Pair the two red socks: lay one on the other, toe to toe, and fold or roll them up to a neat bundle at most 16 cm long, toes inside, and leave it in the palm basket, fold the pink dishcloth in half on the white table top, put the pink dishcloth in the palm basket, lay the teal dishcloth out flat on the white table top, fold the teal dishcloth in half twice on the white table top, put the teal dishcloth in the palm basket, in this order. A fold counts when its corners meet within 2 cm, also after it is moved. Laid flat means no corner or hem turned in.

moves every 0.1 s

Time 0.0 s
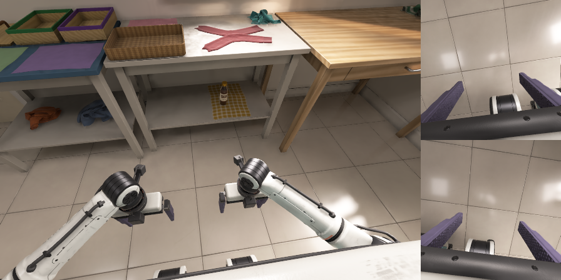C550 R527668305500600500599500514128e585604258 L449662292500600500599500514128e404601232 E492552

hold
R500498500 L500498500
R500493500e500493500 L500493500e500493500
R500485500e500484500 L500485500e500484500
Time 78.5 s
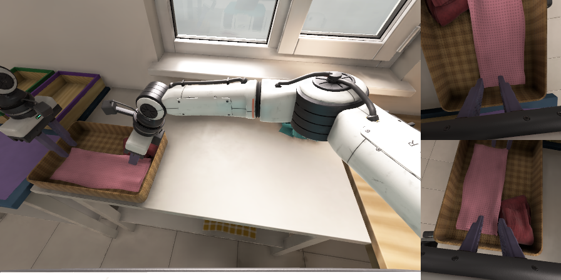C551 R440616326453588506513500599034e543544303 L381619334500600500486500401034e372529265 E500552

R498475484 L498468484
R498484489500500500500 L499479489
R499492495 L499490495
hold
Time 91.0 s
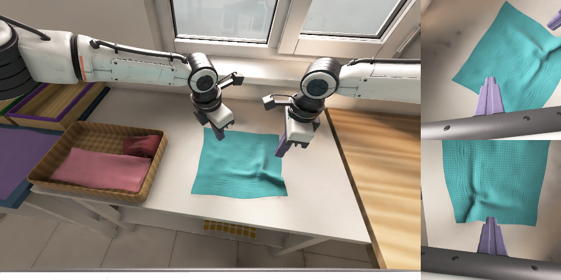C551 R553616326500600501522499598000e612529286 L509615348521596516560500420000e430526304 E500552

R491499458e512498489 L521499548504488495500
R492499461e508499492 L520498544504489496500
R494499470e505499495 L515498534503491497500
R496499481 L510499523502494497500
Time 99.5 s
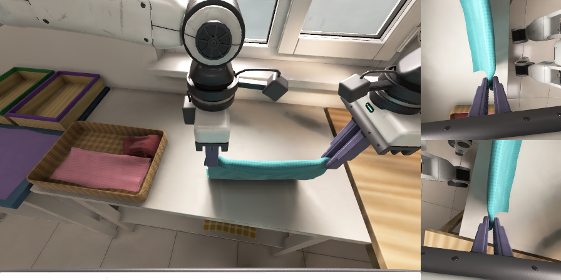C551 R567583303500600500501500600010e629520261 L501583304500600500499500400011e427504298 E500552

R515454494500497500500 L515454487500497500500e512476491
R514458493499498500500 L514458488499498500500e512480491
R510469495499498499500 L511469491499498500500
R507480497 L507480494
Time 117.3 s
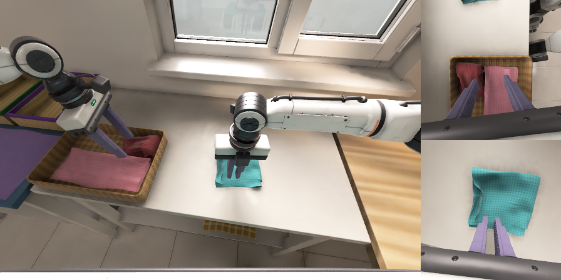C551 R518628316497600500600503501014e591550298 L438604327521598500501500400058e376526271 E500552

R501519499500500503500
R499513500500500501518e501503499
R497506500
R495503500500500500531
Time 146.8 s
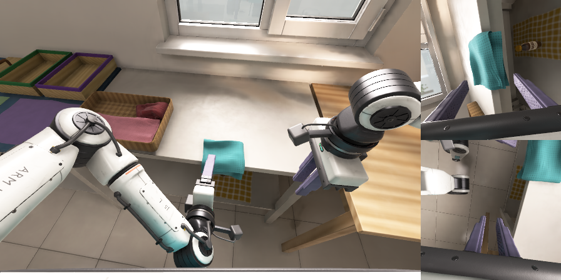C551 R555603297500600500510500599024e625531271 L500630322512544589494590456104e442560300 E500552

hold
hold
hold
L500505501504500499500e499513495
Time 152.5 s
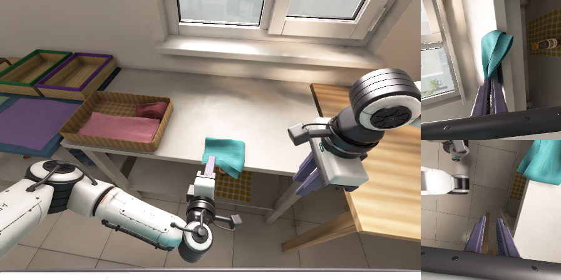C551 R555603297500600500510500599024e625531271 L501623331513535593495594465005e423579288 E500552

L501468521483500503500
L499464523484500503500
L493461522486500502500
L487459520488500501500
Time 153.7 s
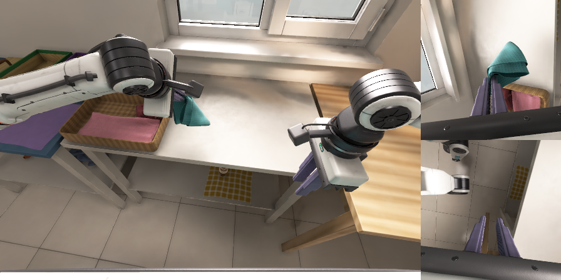C551 R555603297500600500510500599024e625531271 L475582358510573567490568427005e398546292 E500552

L454500525499500501500
L453500525498499501500
L453500525498499500500
L454499525498500500500
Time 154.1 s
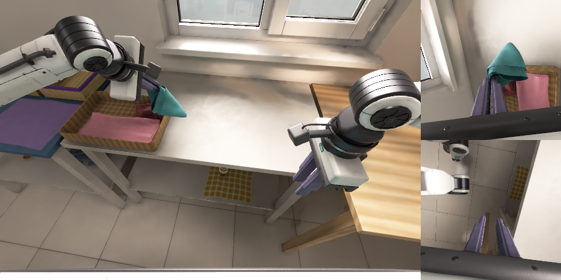C551 R555603297500600500510500599024e625531271 L454581369509575565490566425005e387544283 E500552

L454499524e486494487
L454499525499500500500e489492490
L454500525498500500500
L454499525498500501500
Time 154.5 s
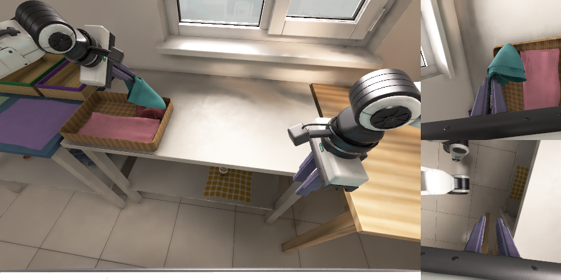C551 R555603297500600500510500599024e625531271 L434581380509577563490564424005e382542279 E500552

L454499525
L454501525499499501500
L457505524
L463509523499500500500
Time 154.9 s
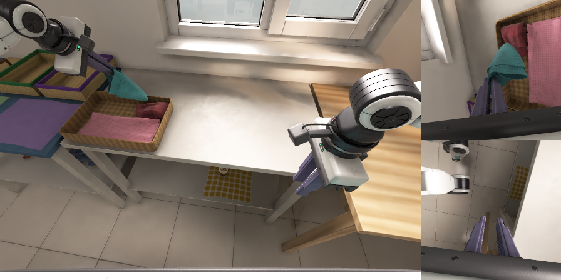C551 R555603297500600500510500599024e625531271 L414582391508578561490562422005e383541279 E500552

L473510518
L483508512
L493504505
L498501501
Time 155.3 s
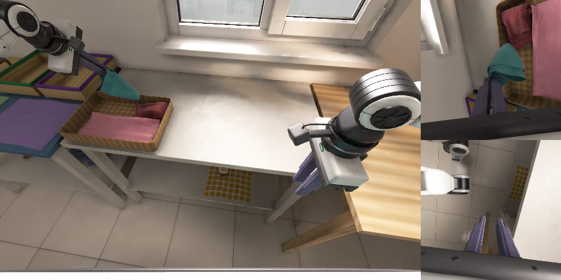C551 R555603297500600500510500599024e625531271 L405585396509579561490562422005e385542282 E500552

hold
L500500500
hold
hold
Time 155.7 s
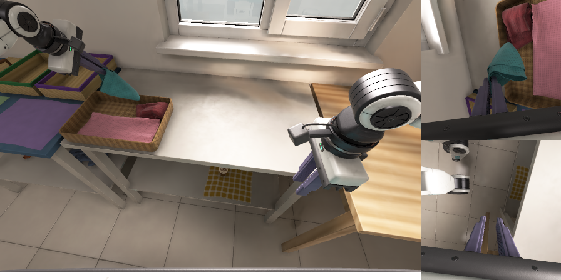C551 R555603297500600500510500599024e625531271 L405585396509579561490562422005e385542282 E500552

hold
hold
hold
hold
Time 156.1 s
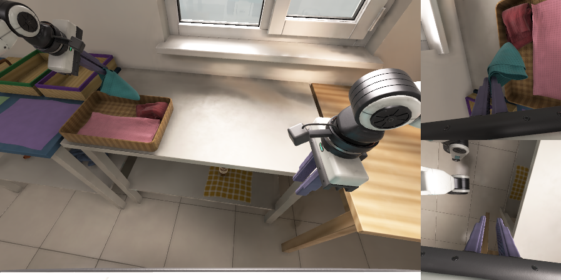C551 R555603297500600500510500599024e625531271 L405585396509579561490562422005e385542282 E500552

hold
hold
hold
hold
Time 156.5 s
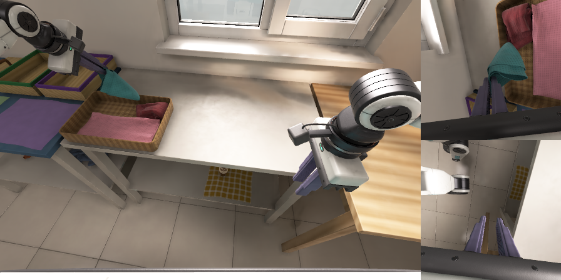C551 R555603297500600500510500599024e625531271 L405585396509579561490562422005e385542282 E500552

hold
hold
hold
hold
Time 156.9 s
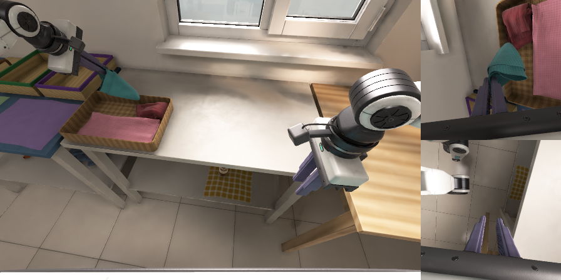C551 R555603297500600500510500599024e625531271 L405585396509579561490562422005e385542282 E500552

hold
hold
hold
L500500500500500501500
L500500500499501503500
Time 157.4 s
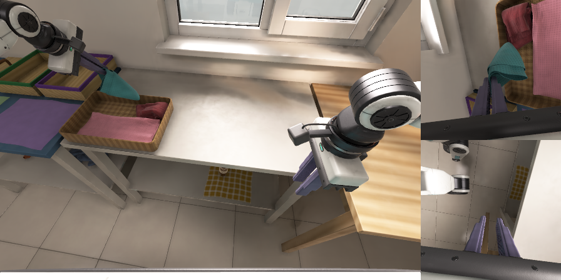C551 R555603297500600500510500599024e625531271 L405585396508579561489562422005e385542282 E500552

L501500500499503506500
L502500500499505510500
L503500500498506513500
L503501500498507515500
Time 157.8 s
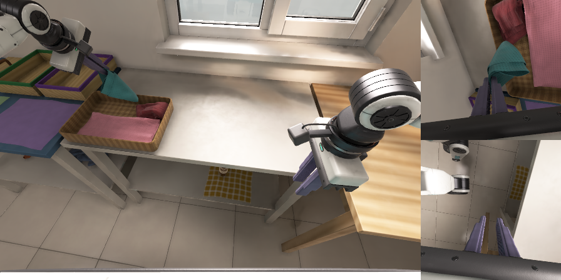C551 R555603297500600500510500599024e625531271 L406585396500581559473557422005e387541284 E500552

L503500500498507516500
L503501499498507515500
L503501500498508515500
L503502500499508515500
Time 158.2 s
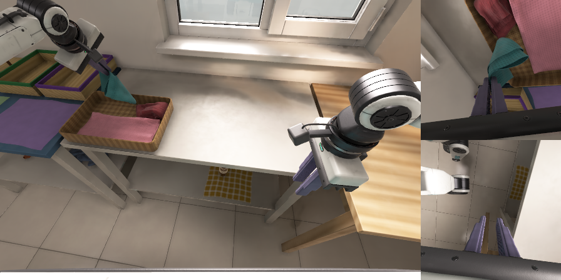C551 R555603297500600500510500599024e625531271 L407586396487581557452546425005e390539287 E500552

L503503500499507515500e505495504
L502506500500507515500
L501509500501508514500
L500510500501507511500
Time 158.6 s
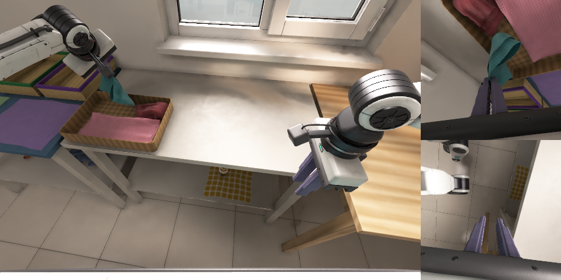C551 R555604297500600500510500599024e625531271 L408589396477577559437535431005e391539288 E500552

L500507500501504507500
L500504499501502503500
hold
hold
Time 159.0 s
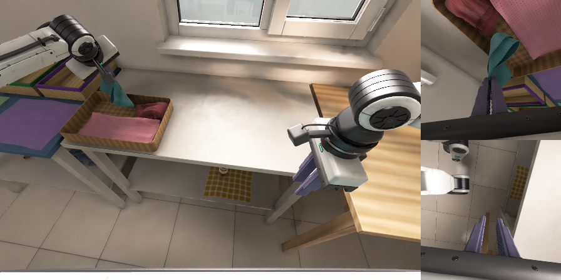C551 R555604297500600500510500599024e625531271 L408591396475575561432531434005e391540288 E500552

hold
hold
hold
L500499501
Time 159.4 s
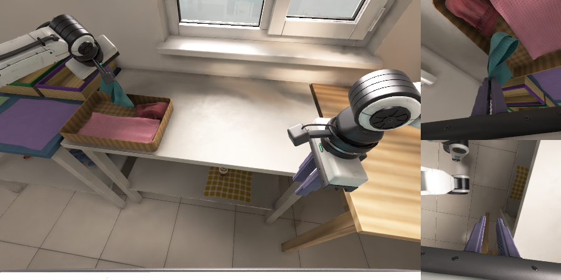C551 R555604297500600500510500599024e625531271 L408591396475575561432531434005e391540288 E500552

hold
hold
hold
hold
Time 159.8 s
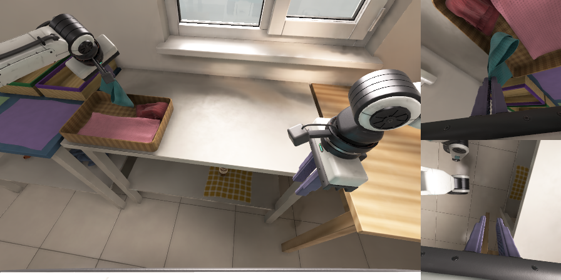C551 R555604297500600500510500599024e625531271 L408590396475575561432531434005e391540288 E500552

hold
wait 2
L495508496500499498500
L490517492501498494500
L484527488502496489500
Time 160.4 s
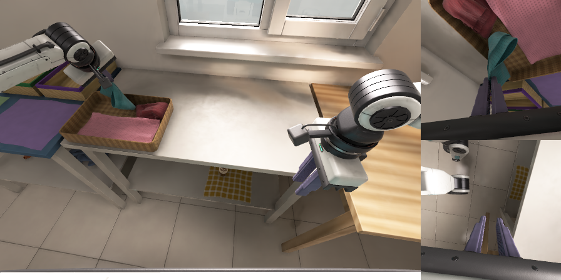C551 R555604297500600500510500599024e625531271 L405595394478576562436536433005e389542285 E500552

L480533484502494486500
L479533483502493484500
L480530484501493484500
L481527484500493484500
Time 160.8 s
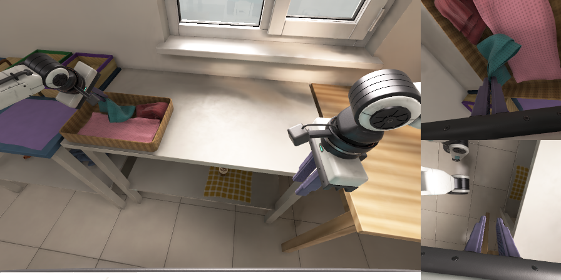C551 R555604297500600500510500599024e625531271 L396609387490578562454551428005e380547275 E500552

L482526485500492484500
L482524486500493485500
L483523486500493486500
L483523486499493487500
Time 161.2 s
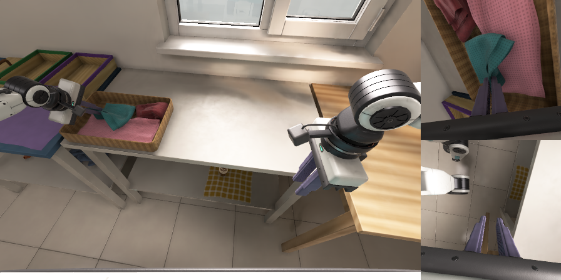C551 R555604297500600500510500599024e625531271 L388620380501579561475559423005e375551267 E500552

L483522487499494488500
L486518489500495489500
L489514491500496492500
L494508495500498496500
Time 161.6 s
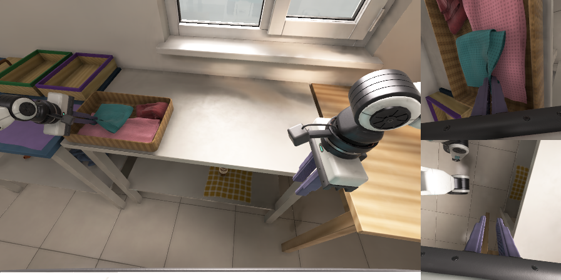C551 R555604297500600500510500599024e625531271 L383628376508579561489562422005e373553263 E500552

hold
hold
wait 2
L500500501500500499510
L500499502500500499520
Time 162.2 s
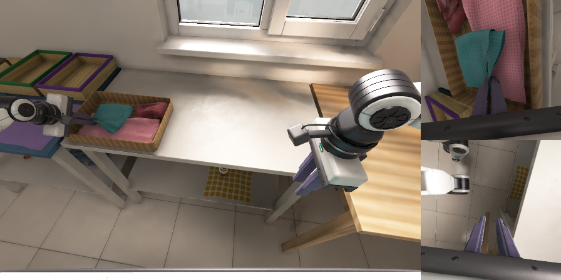C551 R555604297500600500510500599024e625531271 L383628376509579561489562422005e373553262 E500552

L501497503
L501496504500500500529
L501495505e501496505
L501495504
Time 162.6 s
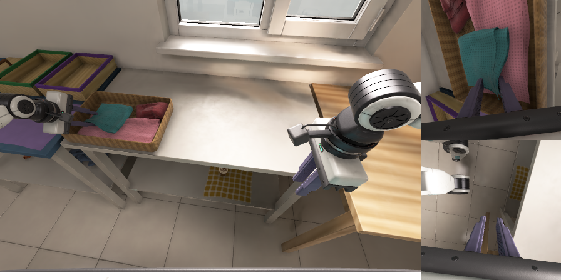C551 R555603297500600500510500599024e625531271 L383626377509579561489562422034e374552264 E500552

L500496502
L500497498
L499494492
L498489486
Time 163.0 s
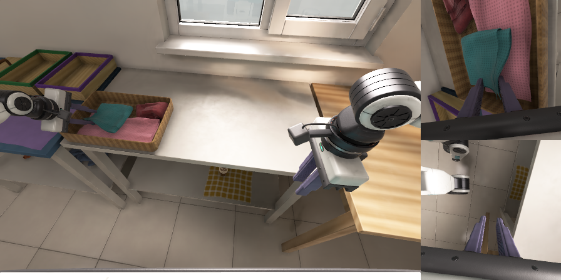C551 R555603297500600500510500599024e625531271 L383623376509579561489562422034e373551263 E500552

L497480485499500501500
L498472488497500501500
L499473496493500501500
L500479502488500501500
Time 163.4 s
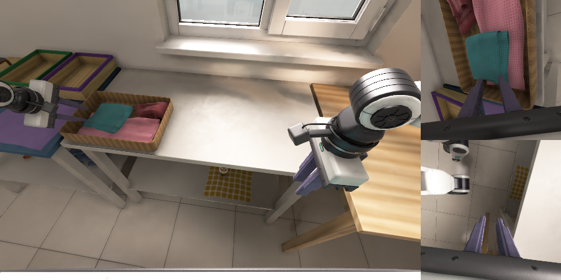C551 R555603297500600500510500599024e625531271 L382613372507582557489558419034e370546259 E500552

L501486506485500502500
L501491507484500502500
L501495505486500502500
L501496503491500502500
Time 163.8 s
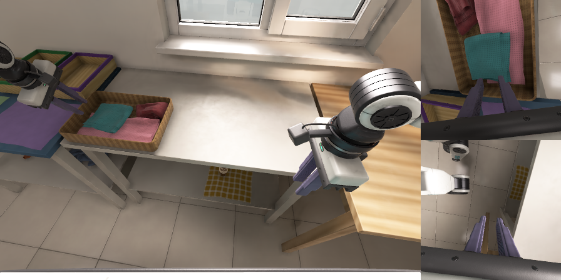C551 R555603297500600500510500599024e625531271 L382608374506593537487538408034e378544274 E500552

L501498502496500501500
hold
hold
L499500500
B502500500
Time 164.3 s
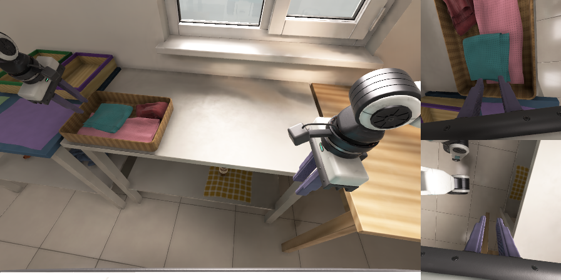C551 R555603297500600500510500599024e625531271 L383608375505594534487534407034e380544276 E500552

B510500500
B524500500
B539500500
B548500500
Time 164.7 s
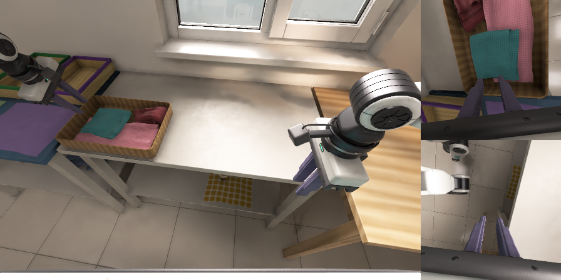C551 R555603297500600500510500599024e625531274 L382608375505594535487535407034e380544280 E500552

B549500500
B541500500
B527500500
hold
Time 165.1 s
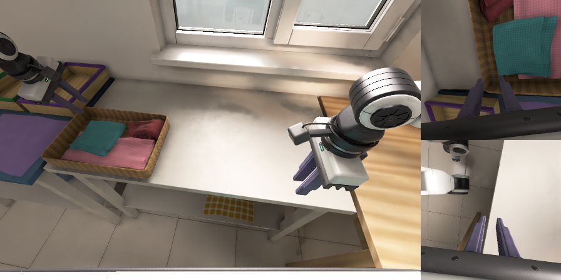C551 R555603297500600500510500599024e625530270 L382608374505594534487534407034e380543276 E500552

hold
L500499498500500500526 B500500500
L500503497497500500500
L501509494494500501540
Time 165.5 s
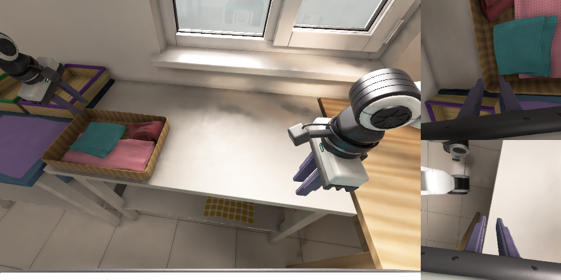C551 R555603297500600500510500599024e625531271 L382609374505595532487533406034e381544277 E500552

L502512487490500502540
L502515482485500503540
L502519481483500503540
L502519480483500503525
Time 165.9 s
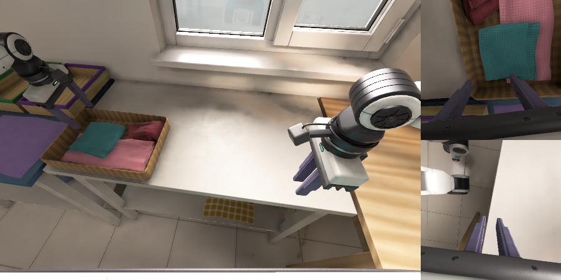C551 R555603297500600500510500599024e625531271 L383615367502599513486513402097e387544283 E500552

L501515483486500502500
L501510488490500502500
L500505494495500501500
L500502498
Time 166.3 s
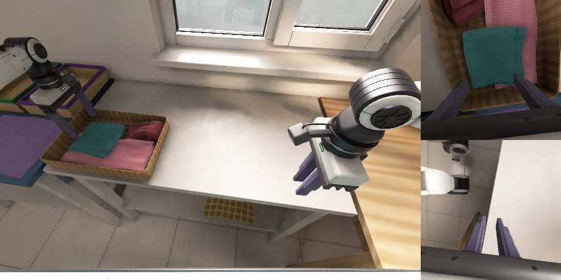C551 R555603297500600500510500599024e625531271 L384620361500600497486497401102e394545289 E500552

hold
hold
hold
L500500498 B501500500
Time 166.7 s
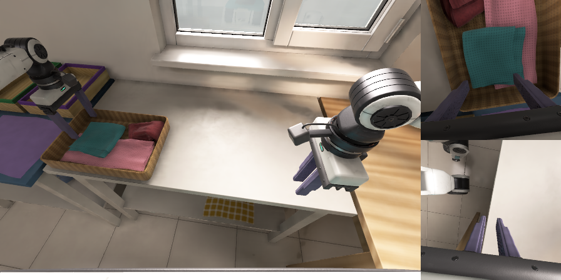C551 R555603297500600500510500599024e625531271 L384620361500600497486497401102e394545289 E500552

L500500496 B504500500
L500500494 B507500500
L500500491 B509500500
L500500489 B511500500
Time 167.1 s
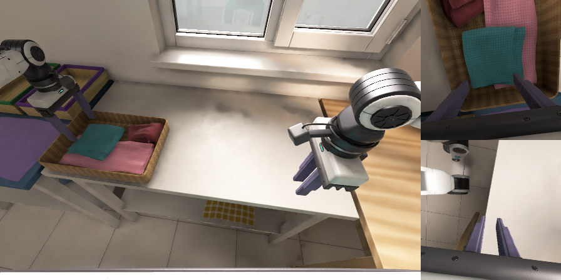C551 R555603297500600500510500599024e625531271 L384620358499600497486497401102e390545285 E500552

L500500487 B513500500
L500500486 B514500500
L500500486 B514500500
L500500485 B514500500
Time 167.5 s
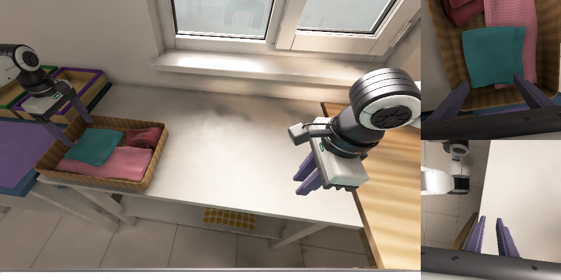C551 R555603297500600500510500599024e625531270 L384620352499600497486497401102e384546279 E500552

L500500485 B514500500
L500500487 B514500500
L500501488 B513500500
L500501489 B511500500
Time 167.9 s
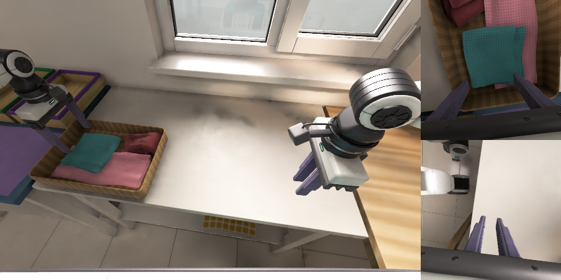C551 R555603297500600500510500599024e625531270 L384620346500600497486497401102e379546273 E500552

L500500491e494496494 B508500500
L500499494 B506500500
L500499497
hold
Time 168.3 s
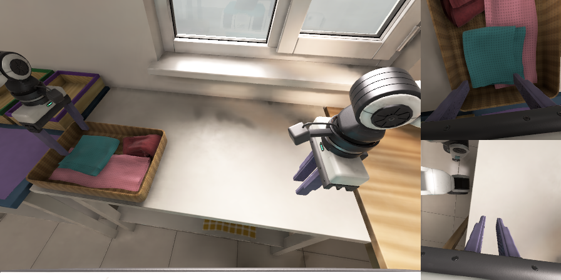C551 R555603297500600500510500599024e625530271 L384620344500600497486497401102e377544271 E500552

hold
hold
hold
L500508502498500500500
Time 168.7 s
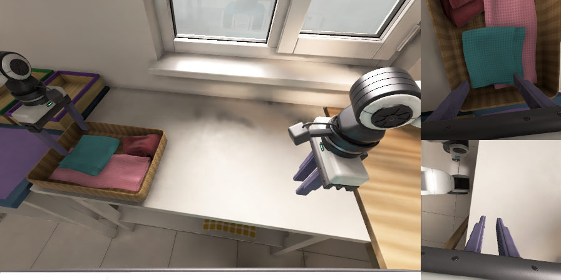C551 R555603297500600500510500599024e625530271 L384620344500600497486497401102e377544272 E500552

L500516504496500501500
L500519504496500501500
L500517503497500501500
L500512501
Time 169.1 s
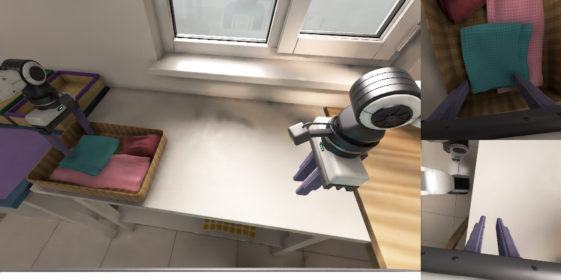C551 R555603297500600500510500599024e625530271 L384628346499600491486491401102e382548277 E500552

L500508501
hold
L500501500
hold
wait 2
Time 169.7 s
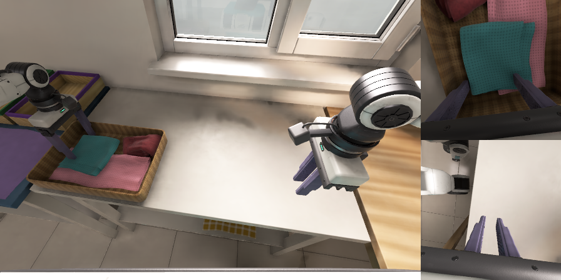C551 R555603297500600500510500599024e625530271 L384629346498600491486491401102e382549278 E500552

hold
L500500499
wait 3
L499500499
L498500497
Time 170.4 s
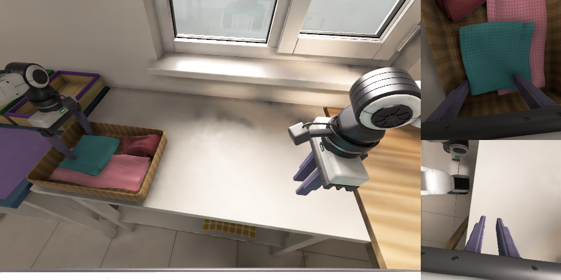C551 R555603297500600500510500599024e625530271 L384629345498600491486491401102e382549277 E500552

L497500495
L496500494
L496500494
L496500494
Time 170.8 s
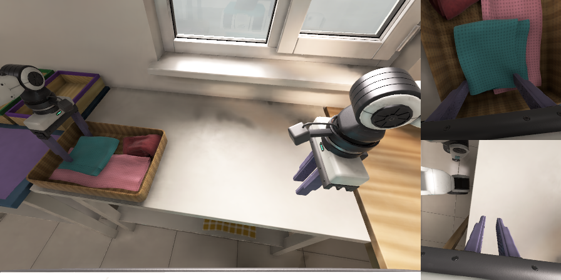C551 R555603297500600500510500599024e625530271 L382629343498600491486491401102e380548275 E500552

L496500495
L497500497
hold
hold
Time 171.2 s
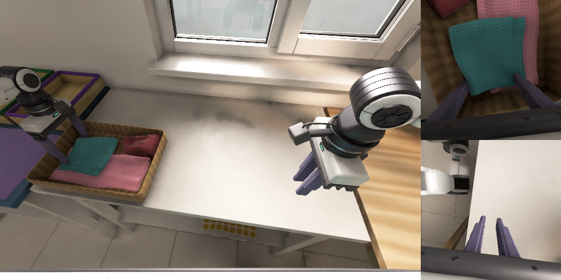C551 R555603297500600500510500599024e625530271 L381629341499600491486491401102e379548273 E500552

hold
L500499500
L501495501
L501490502500500500490
L502484505502500500487
